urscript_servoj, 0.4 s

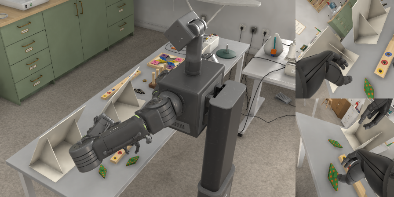R joints 55 15 -111 114 8 -76 87, 316 73 75, 0 0 -100, 87 50 0, 26, tips 12 20 104, 20 59 105, 5 59 105, -8 33 55, -18 33 50. L joints 65 65 -95 130 30 -55 64, 428 184 176, 0 0 -100, -95 32 0, 27, tips 12 -20 104, 20 -59 106, 5 -59 105, -8 -34 55, -17 -33 50. Torso joints 843. Base. Camera -430 1073 1249, 45 -69 -56, -84 -54 -1
servoj([0.9517, 0.2579, -1.9306, 1.9879, 0.1482, -1.3292, 1.5237]) # right
rq_move(173) # right
set_thumb([0.012, 0.020, 0.104]) # right
set_index([0.020, 0.059, 0.105]) # right
set_middle([0.005, 0.059, 0.105]) # right
set_ring([-0.008, 0.033, 0.055]) # right
set_little([-0.018, 0.033, 0.050]) # right
servoj([1.1354, 1.1363, -1.6522, 2.2612, 0.5286, -0.9609, 1.1135]) # left
rq_move(170) # left
set_thumb([0.012, -0.020, 0.104]) # left
set_index([0.020, -0.059, 0.106]) # left
set_middle([0.005, -0.059, 0.105]) # left
set_ring([-0.008, -0.034, 0.055]) # left
set_little([-0.017, -0.033, 0.050]) # left
set_torso([0.843])
set_base([0.000, 0.000, 0.0000])

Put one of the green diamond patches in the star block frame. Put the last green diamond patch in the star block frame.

servoj([0.9520, 0.2581, -1.9308, 1.9881, 0.1482, -1.3284, 1.5234]) # right
rq_move(172) # right
servoj([0.9384, 1.0778, -1.6762, 2.2172, 0.2182, -1.1395, 1.5378]) # left
set_thumb([0.013, -0.020, 0.104]) # left
set_little([-0.018, -0.033, 0.049]) # left
set_base([0.000, 0.000, 0.0002])
